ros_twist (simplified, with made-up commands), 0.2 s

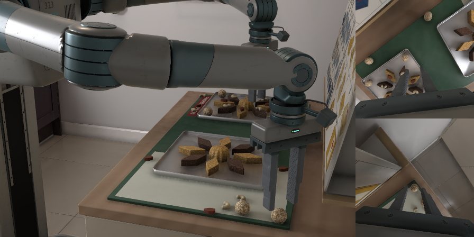R 760 -284 58, 0 0 -100, -71 -70 0, 46. L 626 263 95, 0 0 -100, -44 -90 0, 38. Base. Camera 815 -1118 518, -29 90 -34, 95 31 0

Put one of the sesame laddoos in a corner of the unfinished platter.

right_twist: {linear: {x: -0.003, y: 0.005, z: -0.070}, angular: {x: 0.00, y: 0.00, z: 0.00}}
right_gripper: {position: 0.046}
left_twist: {linear: {x: 0.000, y: 0.000, z: 0.000}, angular: {x: 0.00, y: 0.00, z: 0.00}}
left_gripper: {position: 0.038}
cmd_vel: {linear: {x: 0.000, y: 0.000}, angular: {z: 0.00}}
